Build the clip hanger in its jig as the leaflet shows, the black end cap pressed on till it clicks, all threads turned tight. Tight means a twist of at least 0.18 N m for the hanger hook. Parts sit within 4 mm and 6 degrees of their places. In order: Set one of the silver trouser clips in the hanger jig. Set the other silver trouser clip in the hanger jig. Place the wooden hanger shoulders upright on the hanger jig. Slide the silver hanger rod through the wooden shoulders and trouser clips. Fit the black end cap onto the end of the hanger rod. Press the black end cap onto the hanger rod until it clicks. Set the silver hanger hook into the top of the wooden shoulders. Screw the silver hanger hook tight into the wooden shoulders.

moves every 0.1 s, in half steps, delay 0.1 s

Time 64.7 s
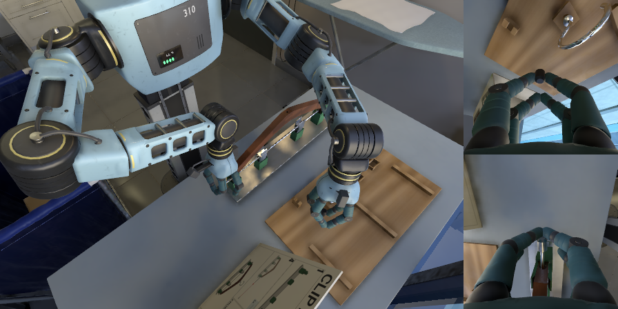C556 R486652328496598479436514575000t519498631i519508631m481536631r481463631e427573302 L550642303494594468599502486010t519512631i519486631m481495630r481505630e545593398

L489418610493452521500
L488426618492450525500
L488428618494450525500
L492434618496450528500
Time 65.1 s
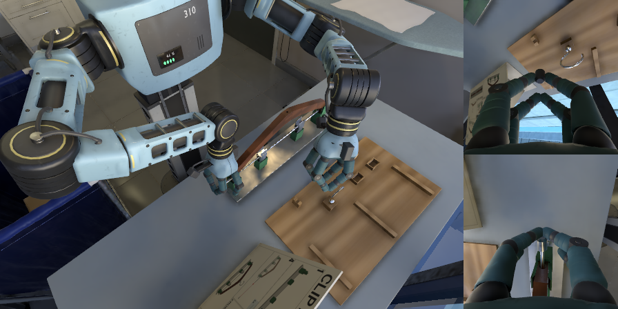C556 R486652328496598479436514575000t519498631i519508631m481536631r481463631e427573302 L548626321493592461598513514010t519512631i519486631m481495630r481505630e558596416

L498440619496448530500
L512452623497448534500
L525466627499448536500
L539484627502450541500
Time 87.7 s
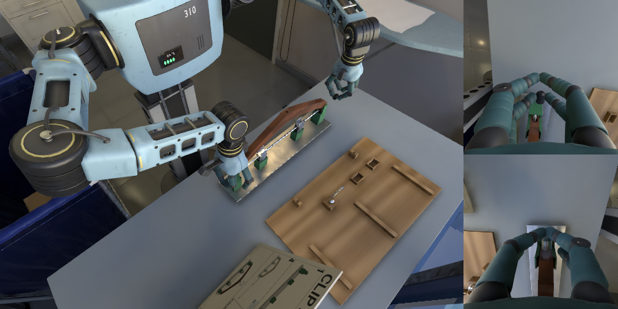C556 R493651332498599489435507576000t519502629i519513632m481536631r481463631e429575303 L586647414509599509571500429000t519505631i519492631m481486631r481514631e558584482

L467518475
hold
hold
hold
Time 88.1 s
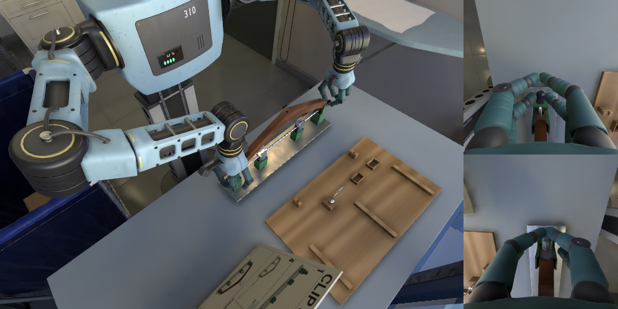C556 R493651332498599489435507576000t519502629i519513632m481536631r481463631e429575303 L580650410509599508564500423000t519505631i519492631m481486631r481514631e558587480

hold
Lt500498499
Li500503499
hold
L494498499500498500500
L490498497500496500500i500503498
L487498494
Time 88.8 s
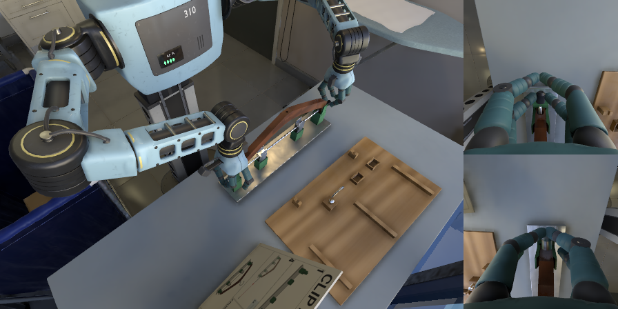C556 R493651332498599489435507576000t519502629i519513632m481536631r481463631e429575303 L580650410509599508565500424000t519505631i519491631m481486631r481514631e558588480

L485498492
L485498490
L483498489
L485498490
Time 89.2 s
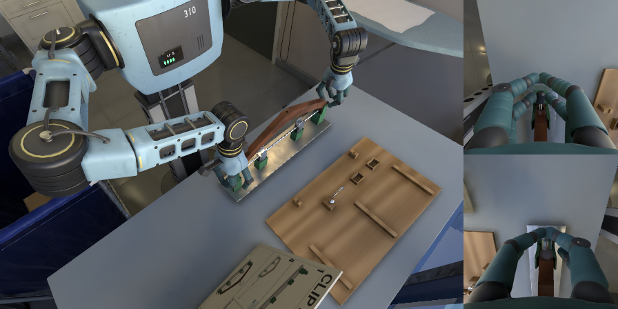C556 R493651332498599489435507576000t519502629i519513632m481536631r481463631e429575303 L578650408509599508566500425000t519504631i519491630m481486631r481514631e559589478

L485498492
hold
hold
hold
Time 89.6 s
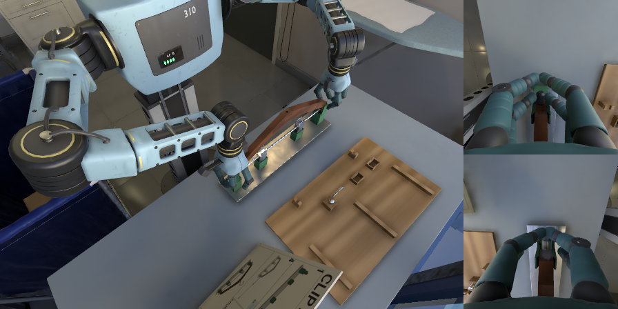C556 R493651332498599489435507576000t519502629i519513632m481536631r481463631e429575303 L576650407509599508566500425000t519504631i519491630m481486631r481514631e559590478

hold
Lt500501499i500501499m500505498r500496498
L496498499t500510500i500493500m500497499r500503499
Lt500520501i500484501m500489500r500511500
Lt500521501i500481501m500487500r500513500
Li500486501m500489500
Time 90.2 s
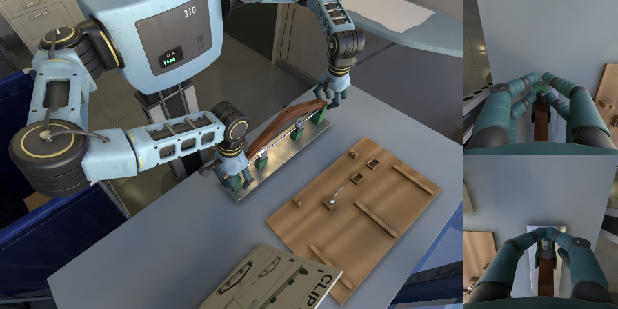C556 R493651332498599489435507576000t519502629i519513632m481536631r481463631e429575303 L576650406509599508566500425011t519514631i519486630m481484631r481517631e559590478

hold
Lr500502500
Li500499500
hold
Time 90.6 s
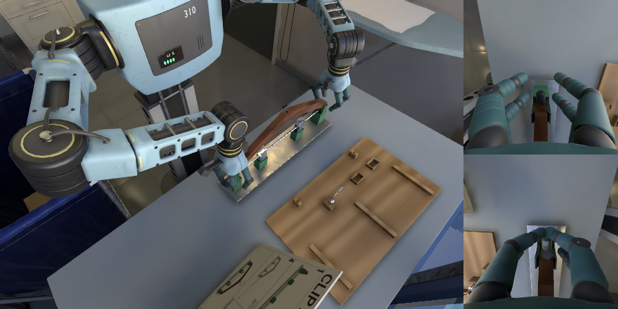C556 R493651332498599489435507576000t519502629i519513632m481536631r481463631e429575303 L576650406509599508566500425038t519527631i519473631m481473631r481527631e559590478

Lt500499500i500501500
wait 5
L500500502
L509500509
L519498519
L522498528
L514498530
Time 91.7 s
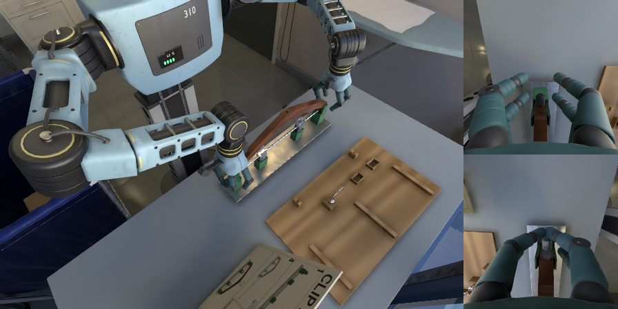C556 R493651332498599489435507576000t519502629i519513632m481536631r481463631e429575303 L578650408509599508566500425038t519527631i519473631m481473631r481527631e559589479

L499500532
L483500532
L476502527
L477500517
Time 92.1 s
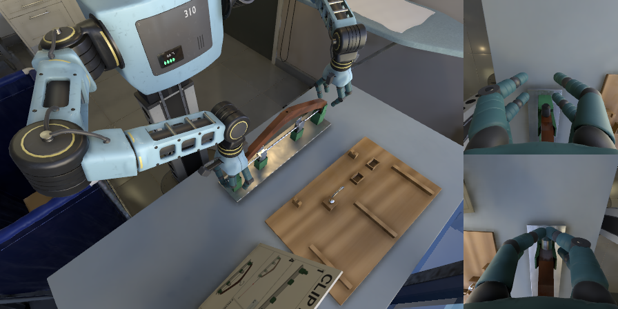C556 R493651332498599489435507576000t519502629i519513632m481536631r481463631e429575303 L578650414509599508566500425038t519527631i519473631m481473631r481527631e557581484

L483500507
hold
hold
hold
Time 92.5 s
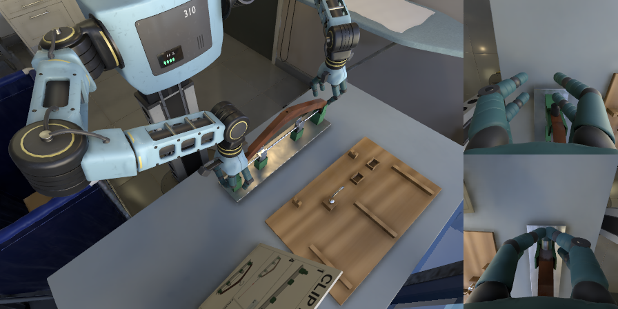C556 R493651332498599489435507576000t519502629i519513632m481536631r481463631e429575303 L576650415509599508566500425038t519527631i519473631m481473631r481527631e556580484

L490496497
R500500502 L485494494
R501500504 L481496491
R505500507 L483498489
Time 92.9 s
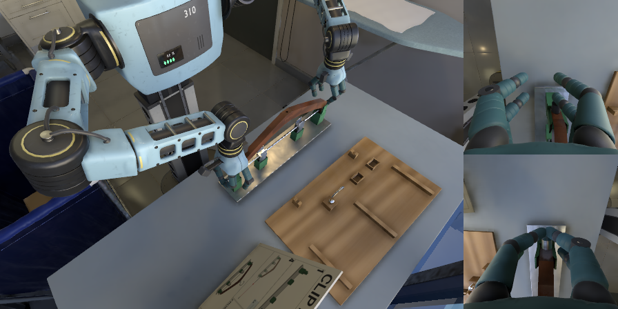C556 R493651332498599489435507576000t519502629i519513632m481536631r481463631e430575303 L575650415509599508566500425038t519527631i519473631m481473631r481527631e557580484

R507498509 L483500489
R507498509 L483500489
R507498509i500495499 L483500489498502502500
hold
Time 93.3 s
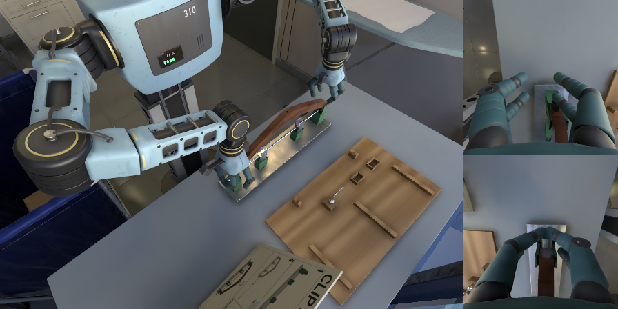C556 R493651332497599489435507576000t519502629i519513632m481536631r481463631e431575303 L574650414510599509567500426038t519527631i519473631m481473631r481527631e557582484

hold
hold
R510498512 L483500489
R514498516i500497499 L480500487
R516498517 L478502485r500499500
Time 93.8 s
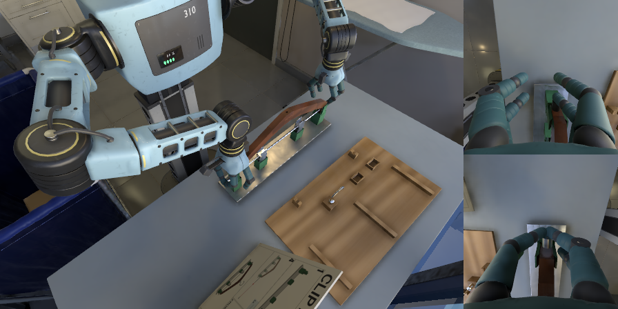C556 R493651332497599488434507575000t519502629i519514633m481536631r481463631e431575303 L574650414510599508568500427038t519527631i519473631m481473631r481528631e557582484

R516498517 L476502484
L476502484
R514498516 L478502485
R506498511 L485500490r500497499
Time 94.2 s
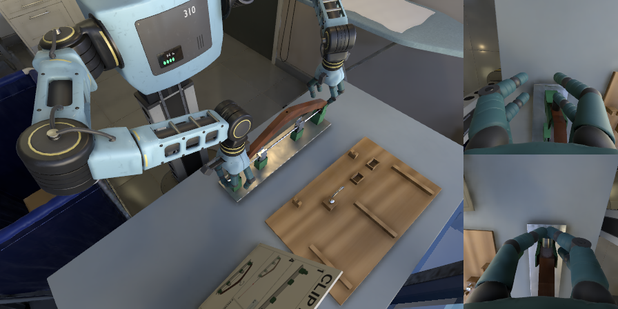C556 R494651333496599488434507575000t519502629i519515633m481536631r481463631e432575303 L573650414510599509569499428038t519527631i519473631m481473631r481529632e557582483

R499498504 L494500497
R496498501 L499500504r500496499
R492498499 L505498509
R492498499 L508498511
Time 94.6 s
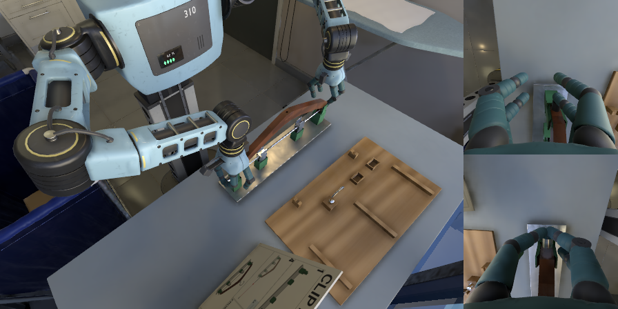C556 R493651332497599489434507575000t519503629i519515633m481536631r481463631e430575303 L574650414509599508568500427038t519527631i519473631m481473631r481528631e557581484

L512498514
Lr500501500
hold
hold
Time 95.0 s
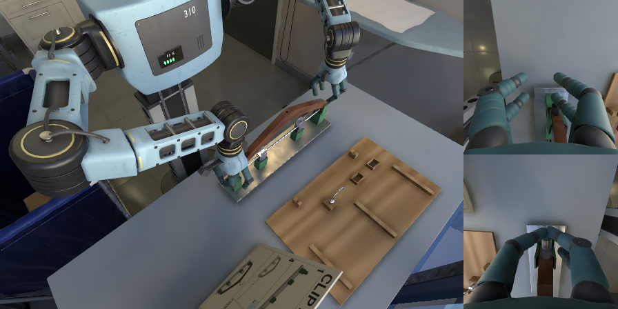C556 R493651332498599489435507576000t519503629i519515633m481536631r481463631e429575302 L576650416509599507566500425038t519527631i519473631m481473631r481525631e556579485

hold
R471496479t500492501i500505498m500484500r500516500 L520476499498496502500t500506500i500494500m500495500r500506501
R443488461t500465503i500517498m500496500r500504500 L542454492491492507500t500512500i500488500m500488500r500513501
R417464457501500496500t500457503i500527499m500509500r500492500e399476485 L550436463477482521500i500488500r500512500
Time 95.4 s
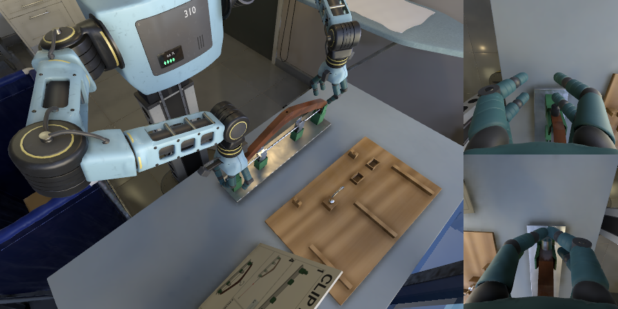C556 R491651330498599489435507576001t519500629i519517632m481531632r481469632e424574301 L578648416508599507567500426043t519530631i519471631m481471631r481529631e556578485

R408440466503500494500m500514499e382466490 L542434434463474531500
R405420475503500494500t500482499 L534434410454470538500
R406412480505500495500i500506499 L527440401452468537500
R408412482505500495500m500502500 L514450391459472532500
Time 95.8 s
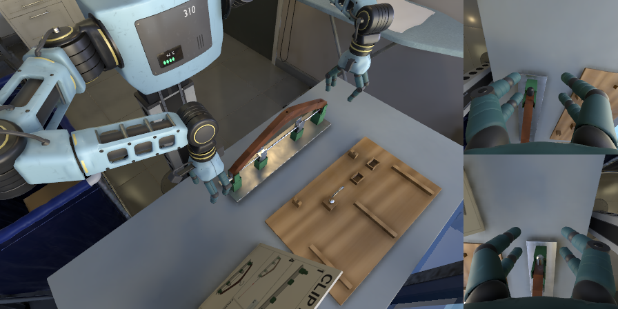C556 R475640324502600490435508576066t519460631i519541632m481542631r481459632e402569301 L586636403489598485578498437061t519539631i519461631m481461631r481539631e559584480

R411414485505500495500 L499462385468478525500
R423428486t500499500 L481476382480486515500
R439444489502500498500 L468488380489492506500
R462466494 L459498381
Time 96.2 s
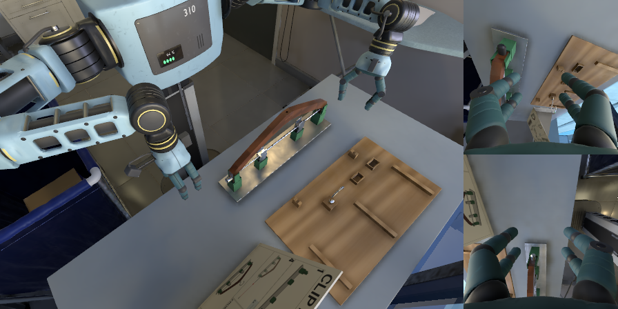C556 R462627322506600493436509576069t519458631i519543631m481543631r481458632e385568305 L586630385478592466585500447062t519539631i519461631m481461631r481539631e562593470

R482484497 L455500380
L453502380
L453502382
L453502382
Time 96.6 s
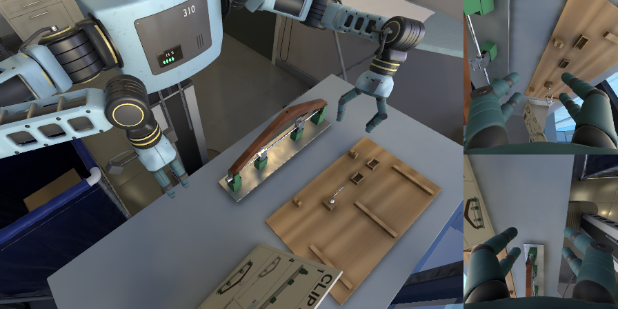C556 R458623320506600493436509576069t519457631i519543631m481543631r481458632e380568308 L578630361477591464585501448062t519539631i519461631m481461631r481539631e563600447

L453502384
L453502384
L453506384
L454520388
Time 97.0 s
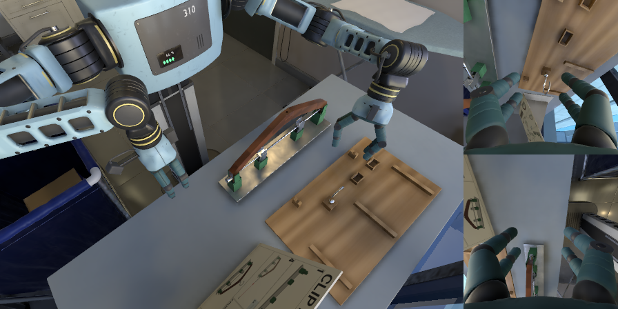C556 R457623320505600493436509576069t519457631i519543631m481543631r481458632e380568308 L571631342477591464585501448062t519539631i519461631m481461631r481539631e562601433

L457540396
L465568422
L474590447
L484590471
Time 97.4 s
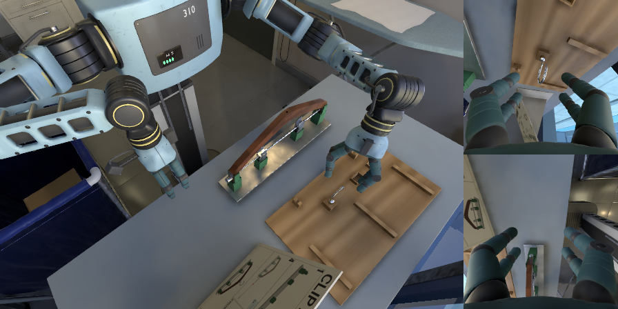C556 R457623320505600493436509576069t519457631i519543631m481543631r481458632e380568308 L563639322477591465585501448062t519539631i519461631m481461631r481539631e555601414

R499498504 L490576484
L495548495
hold
hold
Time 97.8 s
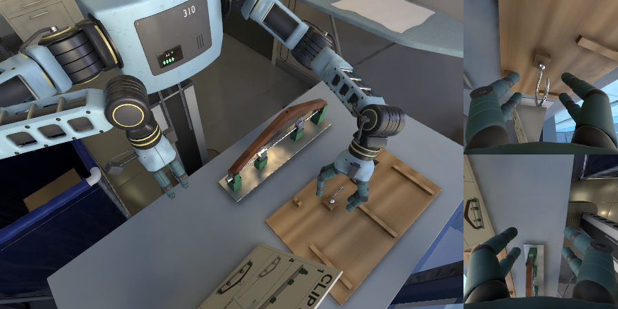C556 R457623320505600493436509576069t519457631i519543631m481543631r481458632e380568308 L562650319478591464585500448062t519539631i519461631m481461631r481539631e552604412

hold
hold
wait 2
R501498504 L501500504
hold
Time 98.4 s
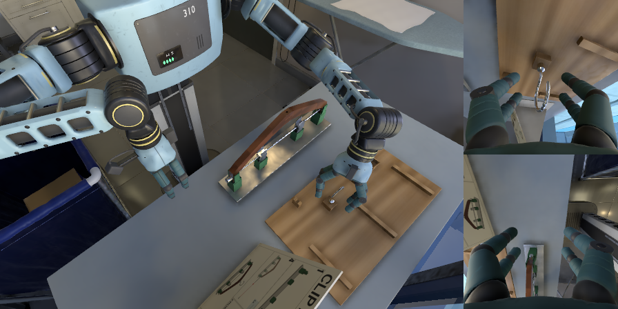C556 R457623320505600493436509576069t519457631i519543631m481543631r481458632e380568308 L562651319479591464585500448062t519539631i519461631m481461631r481539631e552605413

hold
hold
hold
L497510495t500490500i500511500m500511500r500489500
L493522491500502502500t500488500i500512500m500512500r500488500
